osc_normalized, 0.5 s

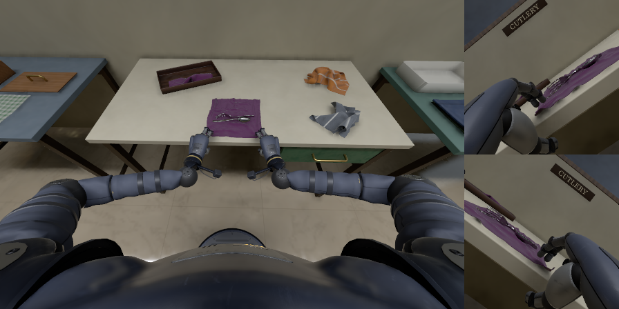R 545 -123 840, 69 12 -71, 70 12 70, 59, tips 15 10 124, 23 84 125, 6 84 125, -10 40 66, -21 39 60. L 552 104 841, 70 -13 -71, -70 12 -71, 60, tips 15 -9 124, 24 -84 125, 7 -84 125, -10 -40 66, -22 -39 59. Base. Head 0 57. Camera 120 0 1402, 54 0 -84, 0 -100 0

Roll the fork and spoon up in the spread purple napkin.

[0.058, 0.002, -0.020, 0.000, 0.000, 0.000, -0.23, 0.000, 0.000, 0.000, 0.000, 0.000, 0.000, 0.000, 0.000, 0.000, 0.000, 0.000, 0.000, 0.000, 0.000, 0.000, 0.067, 0.001, -0.022, 0.000, 0.000, 0.000, -0.25, 0.000, 0.000, 0.000, 0.000, 0.000, 0.000, 0.000, 0.000, 0.000, 0.000, 0.000, 0.000, 0.000, 0.000, 0.000, 0.000, 0.000, 0.000, 0.000, 0.000]
